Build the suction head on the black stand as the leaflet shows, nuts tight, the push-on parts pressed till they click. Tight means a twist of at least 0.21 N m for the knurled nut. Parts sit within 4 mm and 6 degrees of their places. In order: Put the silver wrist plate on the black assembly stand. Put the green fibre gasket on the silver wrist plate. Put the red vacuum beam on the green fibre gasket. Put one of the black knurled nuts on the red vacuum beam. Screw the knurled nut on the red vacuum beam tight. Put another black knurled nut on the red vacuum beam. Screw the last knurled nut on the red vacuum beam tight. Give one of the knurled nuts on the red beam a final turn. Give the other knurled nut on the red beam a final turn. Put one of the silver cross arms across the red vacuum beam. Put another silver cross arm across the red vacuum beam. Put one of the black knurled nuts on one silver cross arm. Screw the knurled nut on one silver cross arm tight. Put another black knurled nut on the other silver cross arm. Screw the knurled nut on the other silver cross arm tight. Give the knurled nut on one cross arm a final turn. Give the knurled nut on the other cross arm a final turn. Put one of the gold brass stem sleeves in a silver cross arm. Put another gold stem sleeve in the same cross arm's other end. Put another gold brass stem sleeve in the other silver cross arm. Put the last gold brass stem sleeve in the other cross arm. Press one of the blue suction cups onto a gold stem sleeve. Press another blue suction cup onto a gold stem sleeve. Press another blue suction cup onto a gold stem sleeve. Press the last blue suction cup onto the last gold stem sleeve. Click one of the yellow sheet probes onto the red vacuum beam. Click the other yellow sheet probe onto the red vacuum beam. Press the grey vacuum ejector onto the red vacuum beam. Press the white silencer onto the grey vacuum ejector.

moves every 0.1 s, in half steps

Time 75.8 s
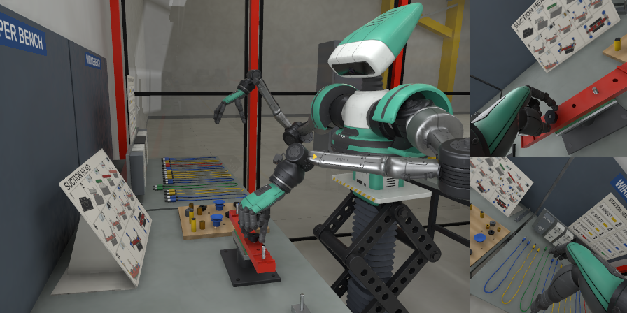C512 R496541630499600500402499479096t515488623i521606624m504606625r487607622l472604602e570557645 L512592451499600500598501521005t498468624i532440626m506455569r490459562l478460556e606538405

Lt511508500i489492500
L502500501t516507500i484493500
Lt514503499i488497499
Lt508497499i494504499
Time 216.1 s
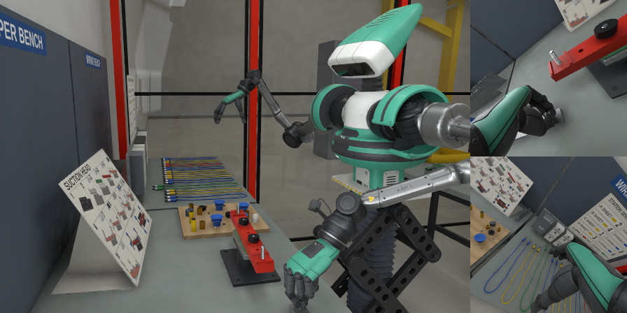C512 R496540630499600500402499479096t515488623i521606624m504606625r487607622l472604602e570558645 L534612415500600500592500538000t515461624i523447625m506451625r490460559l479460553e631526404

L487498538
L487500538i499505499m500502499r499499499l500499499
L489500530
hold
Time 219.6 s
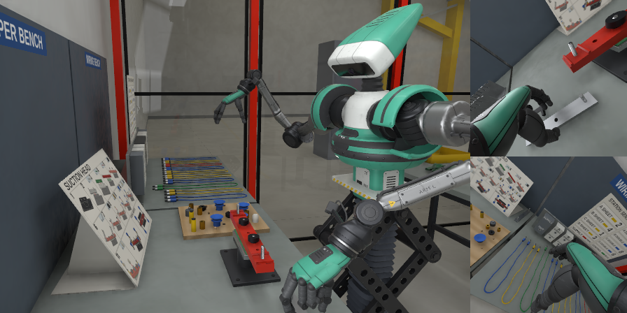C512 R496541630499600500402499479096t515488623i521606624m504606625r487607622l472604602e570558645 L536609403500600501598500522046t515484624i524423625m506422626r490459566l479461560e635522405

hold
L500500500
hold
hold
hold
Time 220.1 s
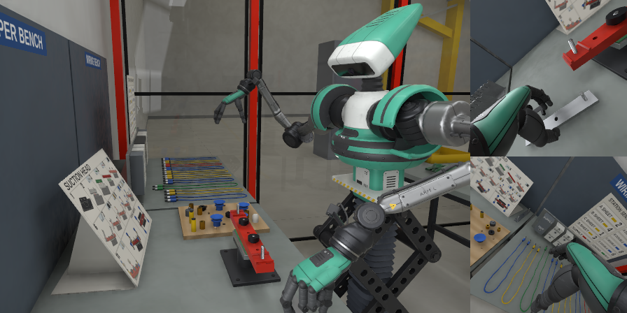C512 R496540630499600500402499479096t515488623i521606624m504606625r487607622l472604602e570558645 L536610402500600500598500521046t515484624i524423625m506422626r490459566l479461560e635522405

hold
L500510500500498500500
L501524498
L501530498500498500500
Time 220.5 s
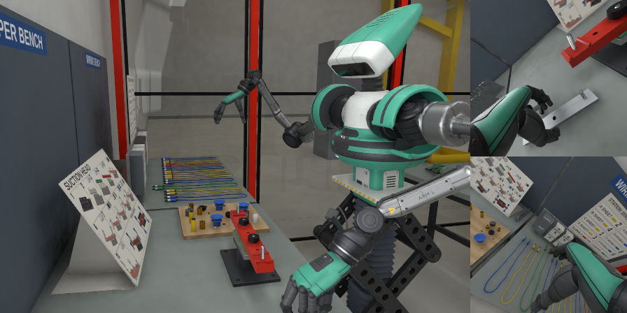C512 R496541630499600500402499479096t515488623i521606624m504606625r487607622l472604602e570558645 L536613402500600500597500522046t515484624i524423625m506422626r490459566l479461560e634523405

L501526498
L500516500
hold
L502500501
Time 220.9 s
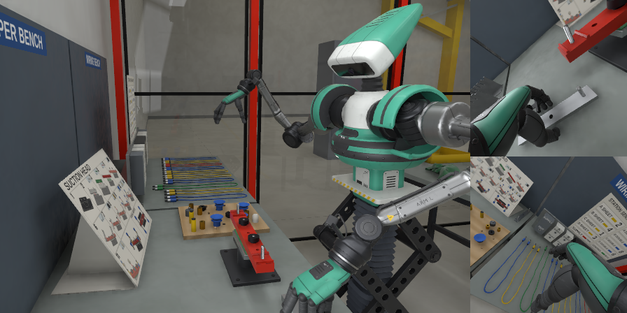C512 R496541630499600500402499479096t515488623i521606624m504606625r487607622l472604602e570558645 L536616402500600500597500523046t515484624i524423625m506422626r490459566l479461560e633524404

hold
Lt500497500i500503500m500503500
Lt500491500i500508500m500509500
Lt500488500i500512500m500513500
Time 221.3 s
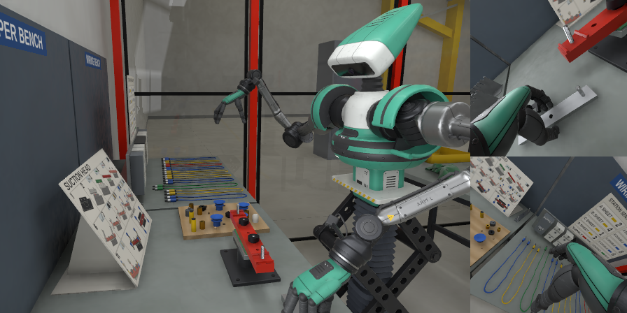C512 R496541630499600500402499479096t515488623i521606624m504606625r487607622l472604602e570558645 L536616402500600500597500523035t515478624i524428625m506429626r490459566l479461560e633524404

Lt500489500i500510500m500508500
Lt500494499i500503499m500503498r500500499l500500499
Lt501484495i499507497m500507496r500500497l500500498
Lt503473490i498512496m500513494l501500497
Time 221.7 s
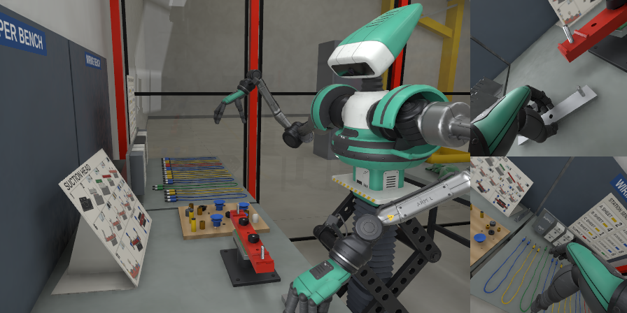C512 R496541630499600500402499479096t515488623i521606624m504606625r487607622l472604602e570558645 L536616402500600500597500523025t515473624i524433625m506432625r490460564l479461558e633524404

L498496499t503473490i498513496r500500497
L499478502500504500500t503472490i498515496m499515495r500500497l501499497
L497460503500508500500r500500497
L495454506500520500500m499515494r500500497l500500498
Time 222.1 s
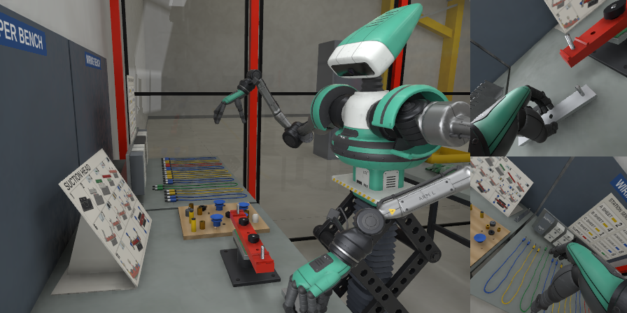C512 R495541630499600500402499479096t515488623i521606624m504606625r487607622l472604602e570558645 L536611403500600500598500519024t515472624i523433625m506433625r490460561l479460555e634523405

L494454511500532500500r500500497l500500498
L490454515499538502500e507500501
L487456515500540500500t502474491i499514496m500513495r500499497l500499498
L486458517500540500500
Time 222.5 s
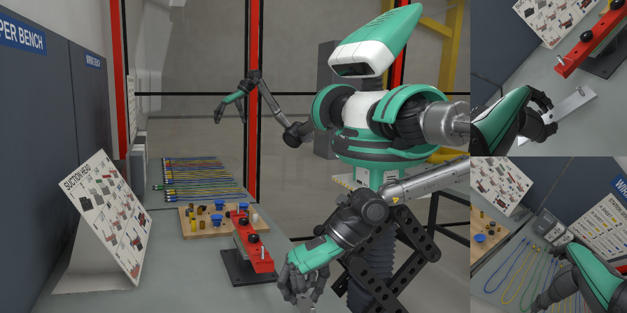C512 R496540630499600500402499479096t515488623i521606624m504606625r487607622l472604602e570558645 L533603405500600500600500491024t515473624i524433625m506433625r490459558l479460552e635522405

L488462518500540500500t502475491i499513496
L485462521500540500500r500499499l500499499
L485462521500538500500t502476491i498512496m499512495
L485462521500538500500t502476492r499499499l500499499
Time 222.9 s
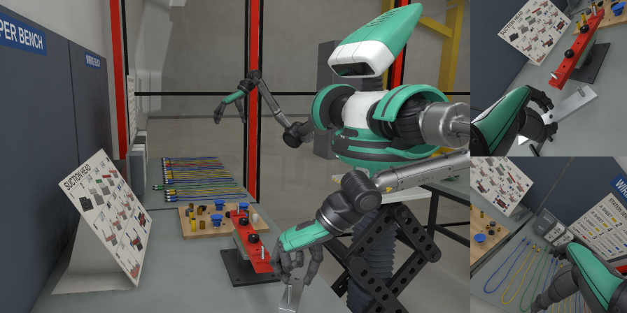C512 R496541630499600500402499479096t515488623i521606624m504606625r487607622l472604602e570558645 L530595410500600500593500464024t515473624i524433625m506433625r490458556l478459551e633523404

L485462521500538500500
L484464523500540500500
L482464522501540498500
L481466523501538498500t502475491r500499500
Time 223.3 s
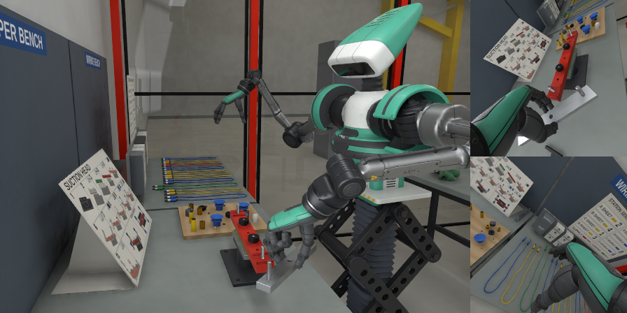C512 R496540630499600500402499479096t515488623i521606624m504606625r487607622l472604602e570558645 L527588414500600500579500439024t515473624i524433625m506433625r490458556l478458551e627525404

L481466526500538500500
L483468527500538500500
L481468526500538500500
L480472528500538500500
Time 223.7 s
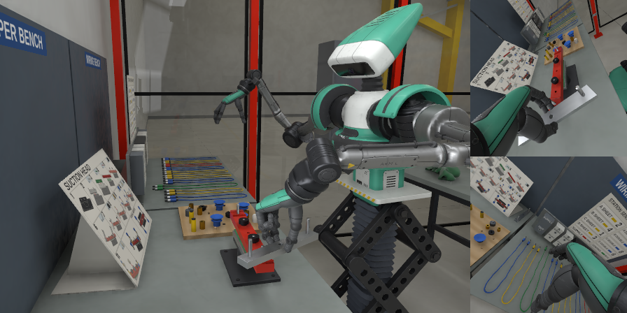C512 R496540630499600500402499479096t515488623i521606624m504606625r487607622l472604602e570558645 L523581420500600500559500419024t515473624i524433625m506433625r490457556l478458551e619528403

L479474529500538500500
L477476531500538500500
L475480531498540499500
L476494532498538499500e438506509
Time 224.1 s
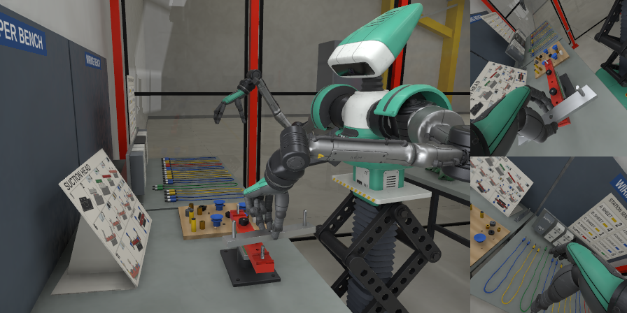C512 R496540630499600500402499479096t515488623i521606624m504606625r487607622l472604602e570558645 L518577426500600500533500406024t515473624i524433625m506433625r490457556l478458551e607531404

L479508529500534500500
L486522520500524500500
L493530512500514500500
L499520504
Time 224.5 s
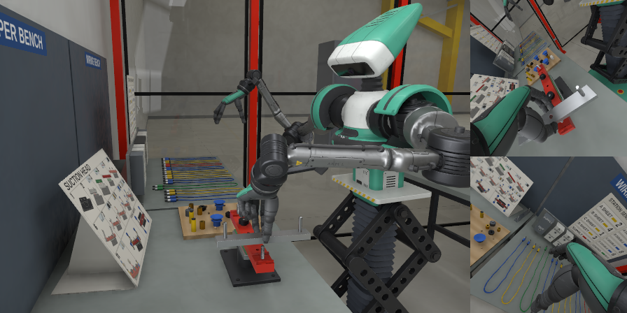C512 R495541630499600500402499479096t515488623i521606624m504606625r487607622l472604602e570558645 L515583430500600500518500402024t515473624i524433625m506433625r490457556l478458551e599533406

L500506500
hold
hold
hold
L502498501
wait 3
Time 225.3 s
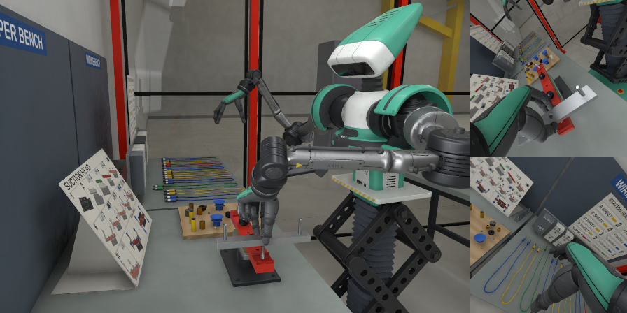C512 R496541630499600500402499479096t515488623i521606624m504606625r487607622l472604602e570558645 L515583430500600500518500402024t515473624i524433625m506433625r490457556l478458551e599533406

L500500500501502498500t502474490i498513496
L498504499500502497500
L497506500500502497500
L499506502
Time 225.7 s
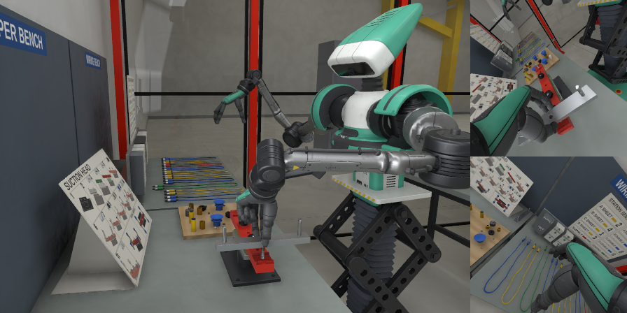C512 R495541630499600500402499479096t515488623i521606624m504606625r487607622l472604602e570558645 L515584430501600500517500401024t515472624i523433625m506433625r490457556l478458551e598534406

L502504501
L500502500t502473490i499514496m499513495
L500502500
L500504500
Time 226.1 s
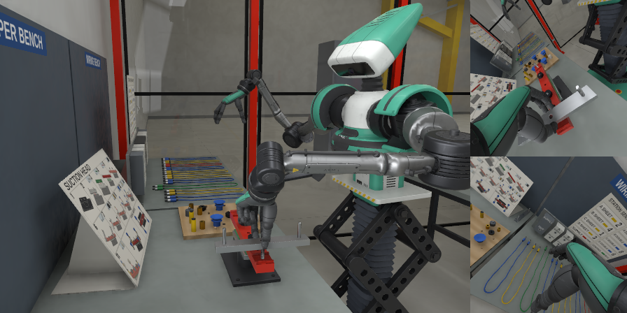C512 R496541630499600500402499479096t515488623i521606624m504606625r487607622l472604602e570558645 L515585430501600500517500401024t515472624i524433625m506433625r490457556l478458551e597534407

L502504501
L502506501
L500508500
L500510500t502474491i498513496
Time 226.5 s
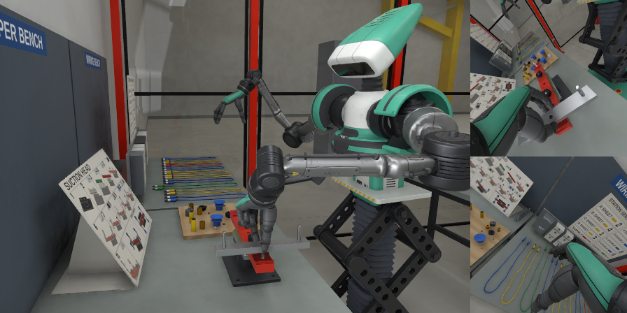C512 R496541630499600500402499479096t515488623i521606624m504606625r487607622l472604602e570558645 L515587430501600500517500401024t515472624i524433625m506433625r490457556l478458551e597535407

L500510500
L500510500
L500508500
L502508501
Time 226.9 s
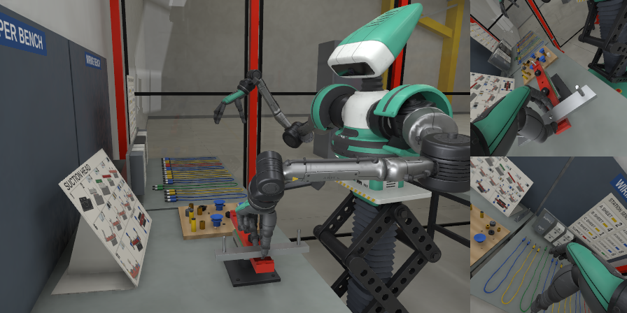C512 R495541630499600500402499479096t515488623i521606624m504606625r487607622l472604602e570558645 L515590430501600500517500401024t515472624i523433625m505433625r490457556l478458551e597535407

L502508501
L500510500
L500508500
L500504500
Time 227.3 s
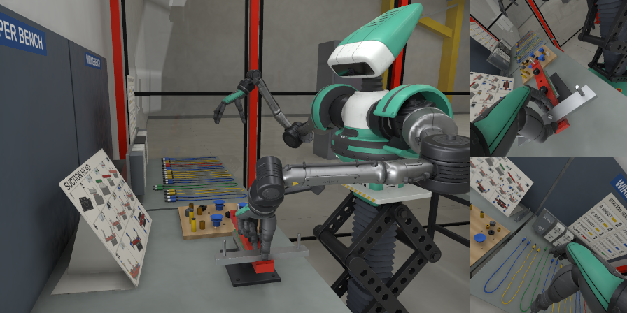C512 R495541630499600500402499479096t515488623i521606624m504606625r487607622l472604602e570558645 L515592430501600500517500401024t515472624i523433625m505433625r490457556l478458551e597536407

L500502500
L502502501
L500504500m500512496
L500498500
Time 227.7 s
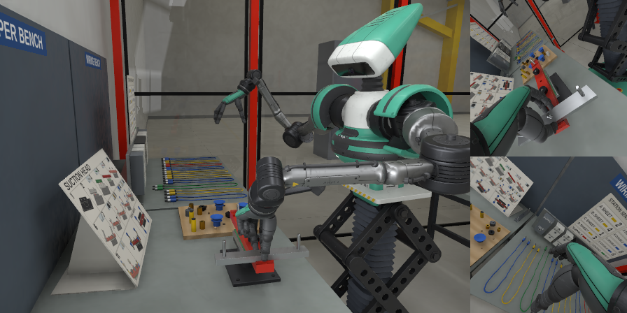C512 R496540630499600500402499479096t515488623i521606624m504606625r487607622l472604602e570558645 L515592430501600500517500401024t515473624i523433625m506433625r490457556l478458551e597536407

hold
hold
hold
hold
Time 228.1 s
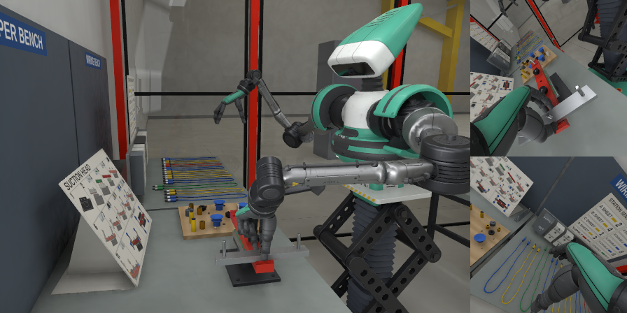C512 R496541630499600500402499479096t515488623i521606624m504606625r487607622l472604602e570558645 L515592430501600500517500401024t515473624i523433625m506433625r490457556l478458551e597536407

hold
L500500500t502476492i499512497m500511496
Lt501489497i500505498m500505498
Lt500501500i499500500m499500500
Lt500501500i500499500m500499500
